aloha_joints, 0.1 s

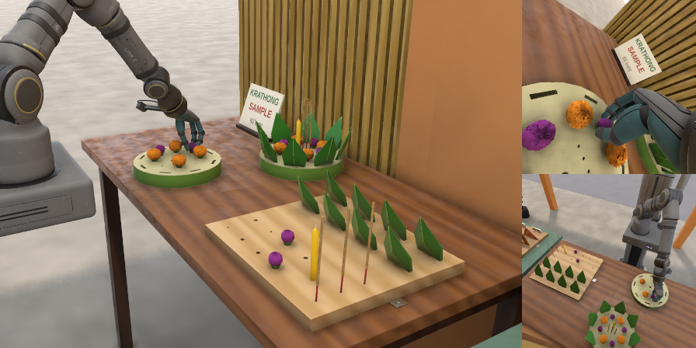R joints -37 41 -11 103 60 -1 -57, 519 228 35, 5 -10 -99, 90 43 0, 16, tips 12 25 104, 17 52 105, 3 55 105. Torso joints 558. Base. Camera -55 -1094 507, 48 80 -36, 86 -51 0
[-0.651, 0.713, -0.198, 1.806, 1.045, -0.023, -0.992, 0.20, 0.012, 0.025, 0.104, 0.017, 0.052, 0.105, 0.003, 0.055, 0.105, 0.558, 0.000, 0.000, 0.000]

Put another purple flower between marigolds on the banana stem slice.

[-0.651, 0.714, -0.199, 1.805, 1.045, -0.022, -0.992, 0.19, 0.012, 0.024, 0.104, 0.017, 0.053, 0.105, 0.003, 0.053, 0.105, 0.558, 0.000, 0.000, 0.000]
